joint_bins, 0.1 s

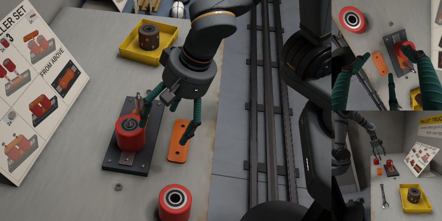R joints 43 -77 9 116 -22 48 96, 491 71 139, 26 4 -96, 89 38 26, 102. Torso joints 723. Base. Camera 408 599 757, 11 -67 -73, -99 -17 1

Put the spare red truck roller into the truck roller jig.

119 125 131 126 128 128 131 203 128 128 128 128
